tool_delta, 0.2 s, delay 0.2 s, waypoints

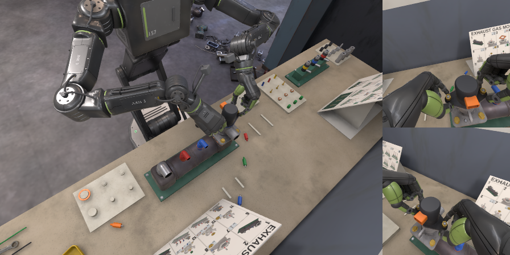R 127 609 398, 28 90 33, 74 2 -67, 10, tips 15 29 124, 15 65 126, 6 43 73, -10 40 65, -21 39 60. L 209 608 458, -29 90 -32, -74 0 68, 10, tips 15 -29 125, 15 -65 126, 7 -43 73, -10 -40 66, -22 -40 58. Base. Camera 821, 5 85 53, 100 -6 0

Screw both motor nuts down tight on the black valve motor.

R500502498514501466492t500505500i500494500m500500501r500499499l500500499 L501500500516500468495t500497499i500504499m500500500r500500500l501501502 B501500500
